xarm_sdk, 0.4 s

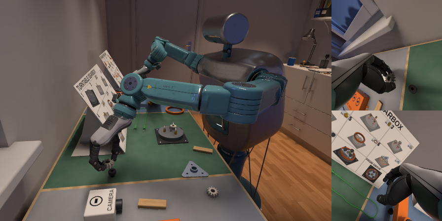R 499 -248 133, 1 0 -100, 94 -34 1, 42, tips 15 18 124, 24 75 125, 7 75 125. L 718 259 92, 1 0 -100, -84 -55 0, 26, tips 15 -23 124, 24 -63 126, 6 -67 125. Base. Camera 743 729 440, -36 -85 -38, -93 37 5
right.set_servo_cartesian([499.0, -248.3, 133.5, 179.6, -0.1, 70.1])
right.set_gripper_position(371)
right.move_thumb(14.9, 18.1, 124.2)
right.move_index(24.2, 74.9, 125.2)
right.move_middle(6.8, 75.1, 125.4)
left.set_servo_cartesian([717.5, 258.5, 92.0, -179.8, -0.2, -56.7])
left.set_gripper_position(234)
left.move_thumb(14.7, -23.4, 124.4)
left.move_index(24.2, -62.9, 125.9)
left.move_middle(6.2, -66.9, 124.7)
base.move(0.0, 0.0, 0.0)

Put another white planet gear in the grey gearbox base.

right.set_servo_cartesian([499.1, -248.3, 133.4, 179.6, 0.0, 70.0])
right.set_gripper_position(372)
right.move_thumb(15.0, 18.0, 124.3)
right.move_index(24.2, 75.0, 125.2)
right.move_middle(6.8, 75.0, 125.4)
left.set_servo_cartesian([622.9, 211.0, 106.3, -180.3, 0.4, -55.0])
left.set_gripper_position(96)
left.move_thumb(16.7, -34.4, 122.4)
left.move_index(23.2, -55.8, 123.9)
left.move_middle(6.6, -64.8, 124.1)
base.move(-0.1, 0.0, 0.0)
